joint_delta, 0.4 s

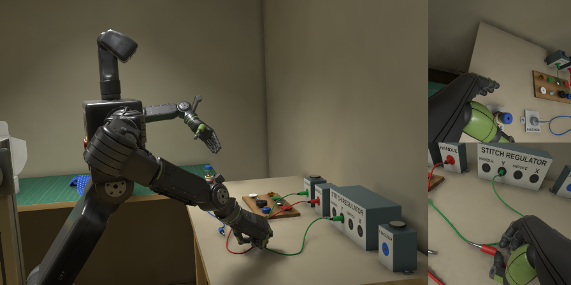R joints 90 107 -125 122 -126 16 -121, 334 -387 12, 13 44 -89, 96 -28 0, 3, tips 18 34 105, 18 61 107, 7 43 73, -10 40 65, -21 39 59. L joints 56 82 -53 87 127 -70 31, 443 366 194, -24 -83 -51, -88 -3 47, 96, tips 15 12 123, 21 -106 124, 4 -106 125, -13 -107 122, -28 -104 102. Torso joints 431. Base. Camera -111 -1498 471, 30 94 -14, 95 -31 -5

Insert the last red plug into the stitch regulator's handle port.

R516490469489470488523505t500496502i499503501m500500500r500500500l500500501 B500500500
